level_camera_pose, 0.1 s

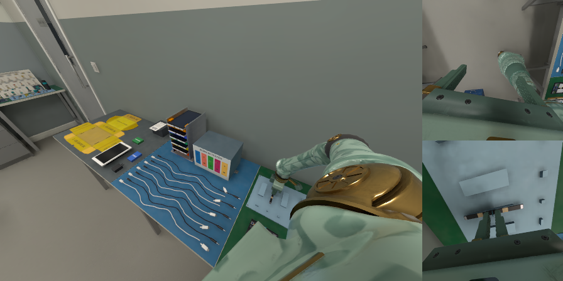R 358 722 446, 0 100 0, -54 0 -84, 12. L -489 370 -108, 0 100 0, 79 0 62, 110. Base. Camera 1657, 0 62 78, 100 0 0
R590680362500600500446500416012 L378592223500600500579500562110 B500500500

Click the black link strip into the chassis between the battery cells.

R590682362
